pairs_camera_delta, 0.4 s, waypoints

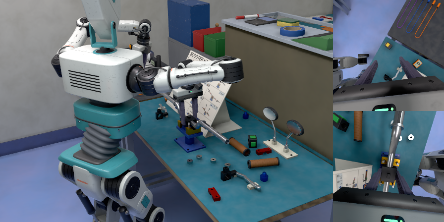R 105 43 1841, 7 91 42, -90 24 -37, 50. L -154 -214 2162, -17 84 51, 45 -39 80, 81. Base. Camera 930, -5 -91 -41

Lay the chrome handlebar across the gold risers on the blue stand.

R: position x=+1 y=+7 z=+3 grip=-10 | L: position x=+0 y=+0 z=+0
